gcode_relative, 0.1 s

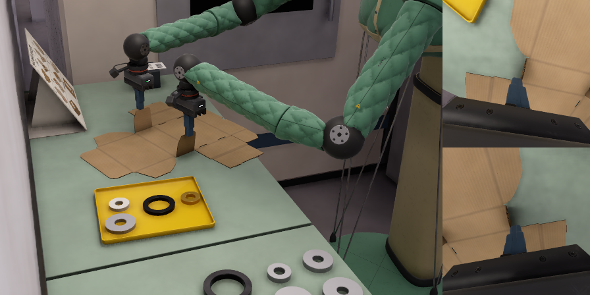R 892 -184 87, 1 0 -100, 53 -85 0, 0. L 750 44 86, 0 0 -100, 54 -84 0, 0. Base. Camera 928 1638 875, -15 -87 -47, -99 17 1

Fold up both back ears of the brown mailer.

T1 G91 G1 X-4.5 Y8.3 Z-5.9 A0.0 B0.0 C0.0 S0.4
T2 G91 G1 X5.3 Y-8.1 Z-4.8
